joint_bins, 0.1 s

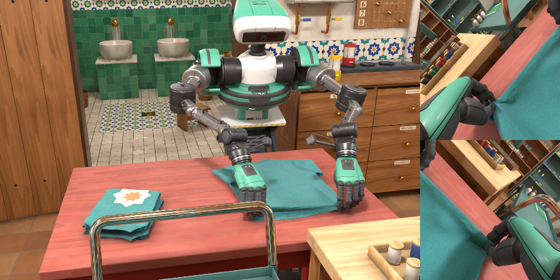R joints 96 27 -92 57 73 -44 20, 752 -152 26, 8 0 -100, 96 27 7, 0, tips 15 47 121, 21 57 126, 4 56 124, -13 52 122, -28 54 109. L joints 88 21 -77 54 58 -51 24, 752 107 23, 7 0 -100, -97 24 -7, 0, tips 16 -47 121, 23 -60 126, 4 -55 124, -12 -52 122, -27 -54 109. Torso joints 174. Base. Camera 1764 -394 644, -93 11 -36, 12 99 -1

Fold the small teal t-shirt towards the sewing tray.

128 128 128 128 128 128 128 0 128 125 130 128 129 129 128 128 128 128 128 128 128 128 128 128 128 128 128 128 128 128 0 128 130 130 128 126 129 128 127 129 128 128 128 128 128 128 128 128 128 128
